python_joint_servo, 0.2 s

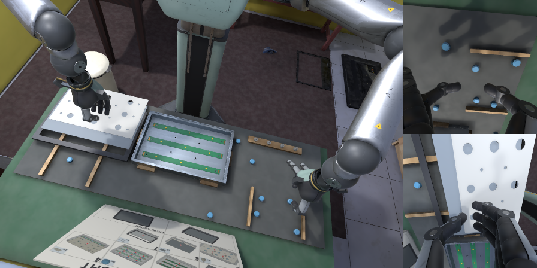R joints 109 48 -121 120 -69 2 -20, 450 -241 947, 1 0 -100, -100 0 -1, 10, tips 0 -15 145, 23 13 146, 0 13 146, -23 13 146. L joints 104 55 -127 83 -67 11 -62, 542 446 905, -2 0 -100, 100 1 -2, 39, tips 0 34 132, 23 -103 129, 0 -23 131, -23 -102 129. Torso joints 771. Base. Camera 792 114 1608, -48 -1 -88, -21 97 11
right.servo_j([1.907, 0.833, -2.116, 2.099, -1.201, 0.042, -0.353])
right.gripper.move(0.010)
right.move_thumb(0.000, -0.015, 0.145)
right.move_index(0.023, 0.013, 0.146)
right.move_middle(0.000, 0.013, 0.146)
right.move_ring(-0.023, 0.013, 0.146)
left.servo_j([1.817, 0.958, -2.214, 1.456, -1.167, 0.193, -1.077])
left.gripper.move(0.039)
left.move_thumb(0.000, 0.034, 0.132)
left.move_index(0.023, -0.103, 0.129)
left.move_middle(0.000, -0.023, 0.131)
left.move_ring(-0.023, -0.102, 0.129)
torso.move(0.771)
base.move(0.000, 0.000, 0.000)

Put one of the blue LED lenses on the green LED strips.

right.move_index(0.023, 0.014, 0.146)
right.move_middle(0.000, 0.014, 0.146)
right.move_ring(-0.023, 0.014, 0.147)
left.servo_j([1.786, 0.970, -2.183, 1.403, -1.169, 0.183, -1.131])
left.gripper.move(0.031)
left.move_thumb(0.000, 0.027, 0.129)
left.move_index(0.023, -0.102, 0.130)
